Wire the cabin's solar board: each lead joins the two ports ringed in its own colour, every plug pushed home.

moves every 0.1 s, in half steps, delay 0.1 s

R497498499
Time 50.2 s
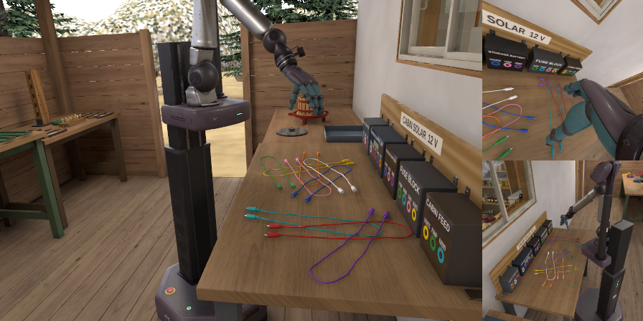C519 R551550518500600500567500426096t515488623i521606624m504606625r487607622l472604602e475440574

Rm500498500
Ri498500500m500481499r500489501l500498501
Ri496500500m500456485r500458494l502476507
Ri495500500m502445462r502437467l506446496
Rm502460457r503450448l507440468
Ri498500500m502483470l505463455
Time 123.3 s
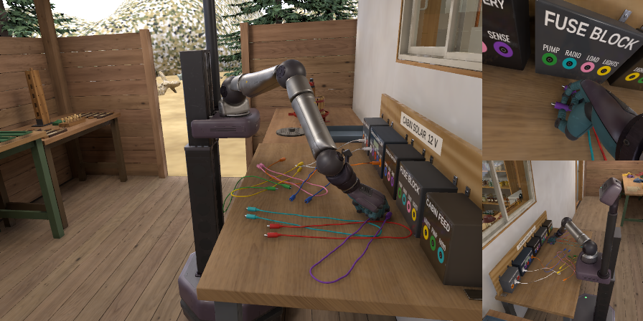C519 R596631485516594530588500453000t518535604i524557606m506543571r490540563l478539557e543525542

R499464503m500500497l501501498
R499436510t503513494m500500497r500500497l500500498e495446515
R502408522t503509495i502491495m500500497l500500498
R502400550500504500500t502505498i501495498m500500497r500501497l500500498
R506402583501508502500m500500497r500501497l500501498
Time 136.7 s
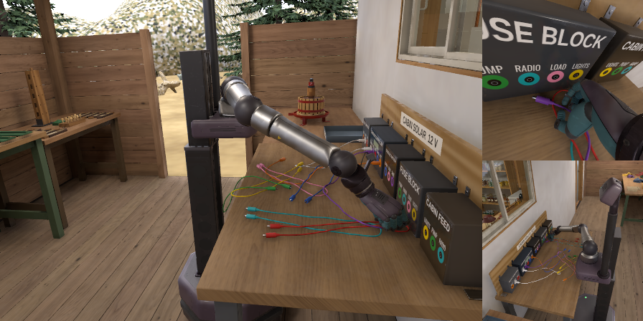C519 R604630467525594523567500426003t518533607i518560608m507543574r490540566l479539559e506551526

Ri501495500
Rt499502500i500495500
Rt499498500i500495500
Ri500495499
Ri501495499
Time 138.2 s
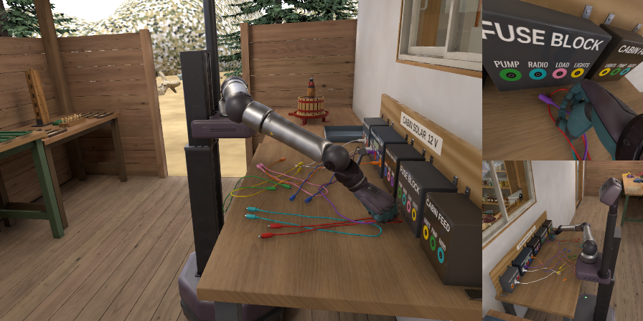C519 R599626473523594525572500431000t518536606i519550607m507544568r490540560l479540554e499548525

R456512566500482500500i501495497m500500497l500501498
R467524555500486500500
R478522534m500501498r500501499
Rr500502499
hold
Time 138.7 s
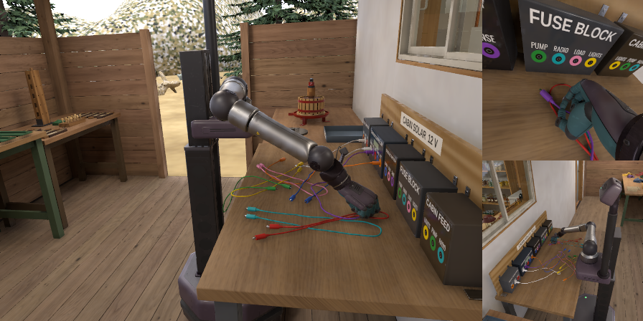C519 R591629484521594527579500439000t518536606i519550608m507544564r490541557l478541552e487546525

hold
hold
R499498503
hold
hold
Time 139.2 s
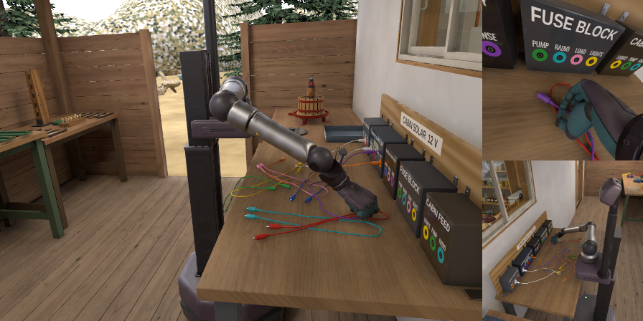C519 R591630484521594527579500439000t518536606i519550608m507545563r490543557l478541552e486546525

hold
hold
Rt500504498i501496497m500500501
Rt500500499i500502499m500499503r500499502l500500501
Rt499495501i498511500m499499507r500498507l501498505
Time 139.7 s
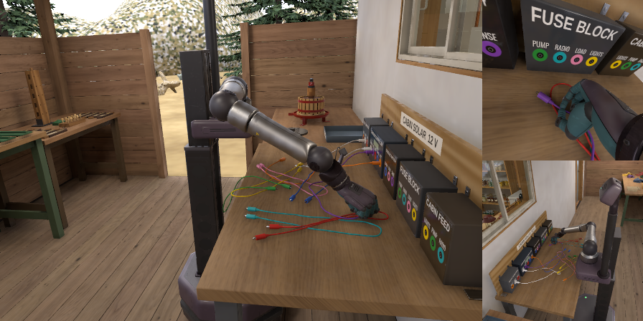C519 R591630484521594527579500439000t518536606i519550608m507545564r490543557l478541552e486546525

Rt499491501i498516500m499499505r500498505l500499504
Ri498514500m500500503l500499503
Rt499494500i499507500m500500502r500500502l500500502
Rt500496500m500500505
Rr500500502l500500502
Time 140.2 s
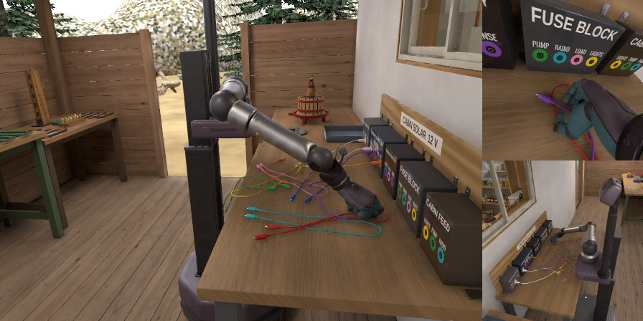C519 R591630484521594527579500439013t517528606i517567607m506543571r490541563l478540557e486546525

Rt500498500r500500502
Rl500500501
Rr500500502l501500501
hold
Rt499500501
hold
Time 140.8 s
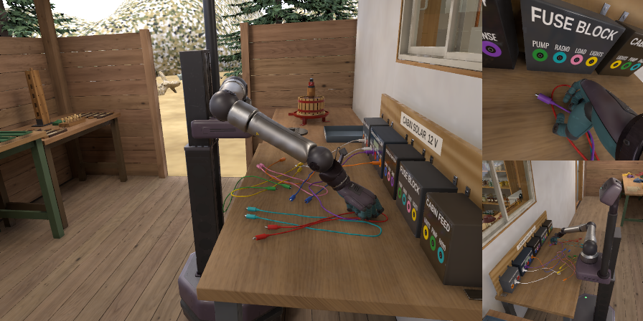C519 R591630484521594527579500439014t518526606i517567608m506543574r490541566l479540559e486546525

hold
R499484503t499500500
R499466503
R500458504500506500500t500501500
R502462508500514500500
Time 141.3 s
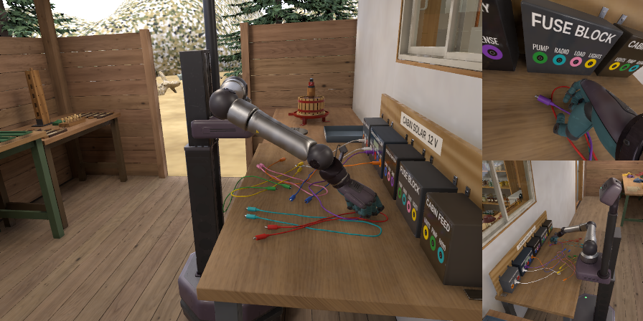C519 R591627484521594527579500439014t517526607i517567608m506543574r490541566l479540559e486544525

R506474510500522500500
R508488514500526500500
R509494515500526500500
R508498514500528500500
R508500514500526500500
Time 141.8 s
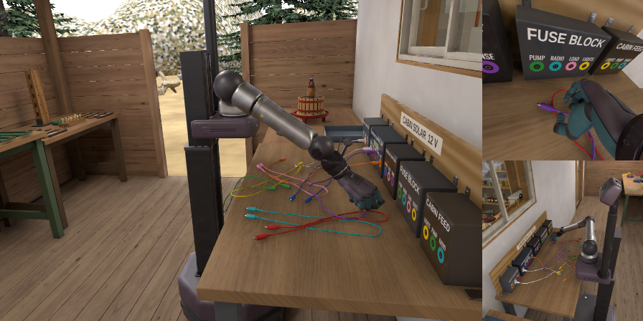C519 R593623486524594523568500427013t517527607i517567608m506543574r490541566l479540559e491530525

R507500512499524498500
R505498509499516498500
R502496503499510498500
R499496503
hold
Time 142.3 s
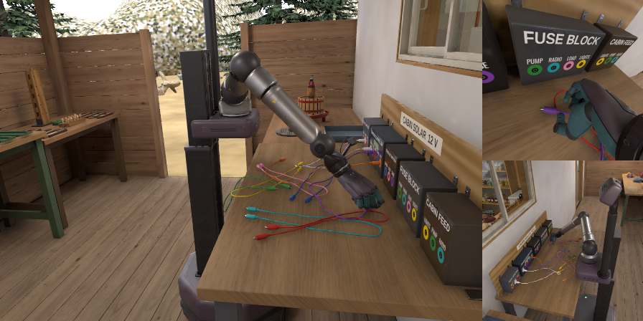C519 R594623488528594520558500419013t517527607i517567608m506543574r490541566l479540559e504517530

hold
hold
R503502510500494500500i500499500
R509502518500486500500t501504499i501496499m500500499r500500499l500500499e464540482
R513504525500478500500t500502499i500498499m500501500l500499500e449558477
R515502526500474500500t501505498i501495498m500500498r500500498l500500499e444568477
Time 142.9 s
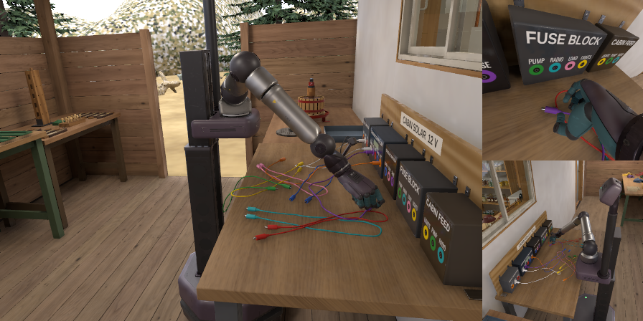C519 R595624489527594521560500420011t517528606i518566607m506543574r490541566l479540559e503518529

R516502527500472500500t500499501i500501501m500500501r500500501l500500501e453574479
R516504527500474500500t500498501r500500501e460570484
R512512521500480500500e472562489
R506522513500486500500e486552492
R497522502
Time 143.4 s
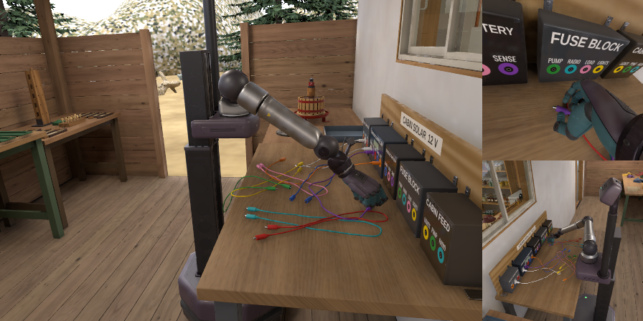C519 R598625494523594525573500432010t518529606i518565608m506543574r490540566l479539560e494531525

R489516490
R488508488
hold
hold
hold
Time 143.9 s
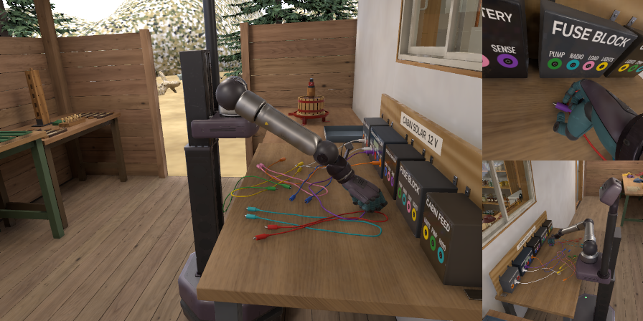C519 R597629493522594526576501435011t517528606i518565608m506543574r490541566l479539560e492537525

hold
Rt500505500i500495500
hold
Ri500495500
Rt500502500i501495500
Ri501495500
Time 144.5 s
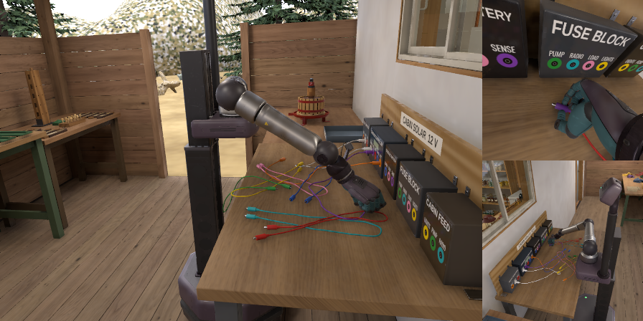C519 R597629493522594526576501435004t518533607i518560608m506543574r490541566l479539560e492537525

Rt500502500i501495500
Rt500500499i500498499
Rt501507496i501493495m500500497r500500498l500500498
Rt501513492i502488491r500500497
Rt502515491i503486491m500500497l501500497
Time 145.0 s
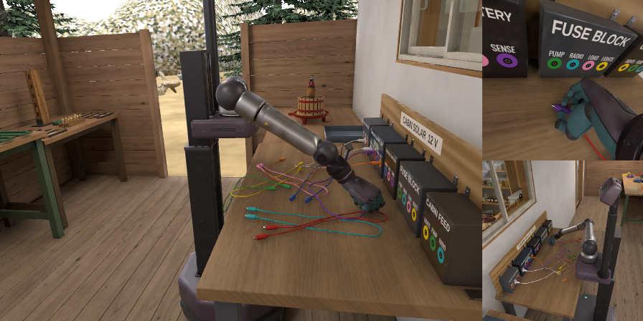C519 R597629493522594526576501435002t518533607i519557608m506543573r490541565l479539559e492537525

R499486503t501516491i501485491m500500497r500500497
R499464503m500500497r500500497l501501498
R498438508499504498500t502516491m500500497l500500498
R496416516499514498500m500500497r500500497l500500498
R494420525500522500500
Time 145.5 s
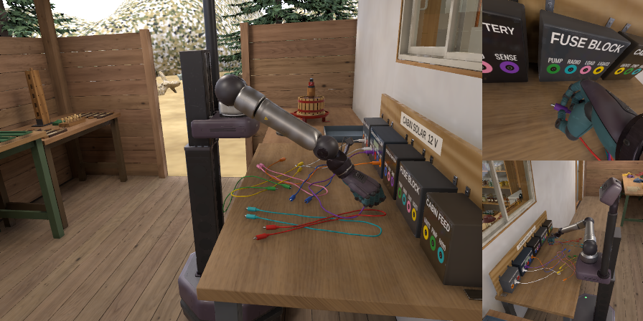C519 R597623493523594526575500434002t517534607i520557608m506544568r490540561l479540555e492534525

R495442531500528500500m500500497r500500497l500501498
R496470535501530502500
R494484536501532502500m500500497r499501498l500501498
R493486535500534500500
R491484536500540500500i502484490m500501498r500501499l500501498
